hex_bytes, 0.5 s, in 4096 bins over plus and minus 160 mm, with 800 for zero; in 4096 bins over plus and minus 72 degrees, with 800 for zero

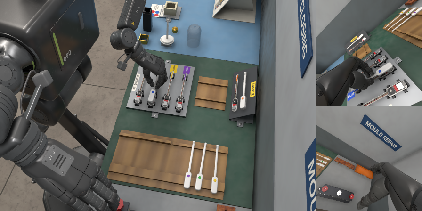R -134 608 273, 0 100 0, 93 0 -36, 96, tips 15 -12 123, 21 106 124, 4 106 125, -13 107 122, -28 104 102. L -15 1058 897, 4 100 -3, -98 4 20, 4, tips 15 -37 125, 24 -56 126, 7 -56 125, -10 -41 59, -22 -40 53. Base. Camera 1102, 0 80 60, 100 0 0

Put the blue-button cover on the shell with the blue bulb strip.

7FF8058028008008000008008008008008008008008008008008008008008008007F47FD80F800800800FFF800800800800800800800800800800800800800800800800800800
